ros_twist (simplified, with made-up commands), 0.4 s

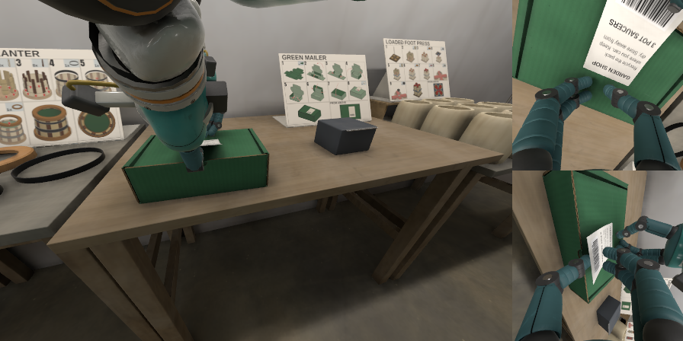R 461 2 895, 77 -1 -63, 63 -1 77, 14, tips 0 -16 145, 12 15 146, -12 15 147. L 583 -5 875, -8 0 -100, -37 93 3, 15, tips 0 17 145, 12 -16 146, -12 -16 147. Base. Head -15 31. Camera 189 -23 994, 83 -22 -52, -26 -97 0

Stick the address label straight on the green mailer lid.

right_twist: {linear: {x: 0.004, y: 0.001, z: 0.017}, angular: {x: 0.00, y: -0.07, z: 0.00}}
right_gripper: {position: 0.013}
right_thumb: {thumb_x: 0.000, thumb_y: 0.000, thumb_z: 0.000}
right_index: {index_x: 0.000, index_y: 0.000, index_z: 0.000}
right_middle: {middle_x: 0.000, middle_y: -0.003, middle_z: 0.000}
left_twist: {linear: {x: 0.003, y: 0.010, z: 0.050}, angular: {x: -0.01, y: -0.01, z: -0.02}}
left_gripper: {position: 0.024}
left_thumb: {thumb_x: 0.000, thumb_y: 0.007, thumb_z: 0.000}
left_index: {index_x: 0.000, index_y: -0.007, index_z: 0.000}
left_middle: {middle_x: 0.000, middle_y: -0.007, middle_z: -0.003}
cmd_vel: {linear: {x: 0.000, y: 0.000}, angular: {z: 0.000}}
head: {pan: 0.00, tilt: 0.00}
